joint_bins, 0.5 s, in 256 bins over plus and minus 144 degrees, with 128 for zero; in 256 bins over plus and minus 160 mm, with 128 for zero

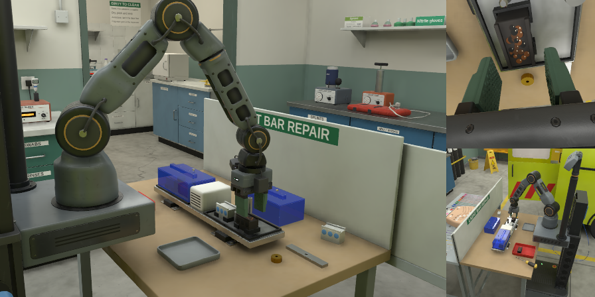R joints 19 34 117 0 28 -109, 438 -133 100, 1 0 -100, 100 0 1, 48. Torso joints 581. Base. Camera -241 -951 513, 57 79 -23, 81 -58 2

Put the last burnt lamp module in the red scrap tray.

126 131 128 128 125 129 132 128 128 128 128
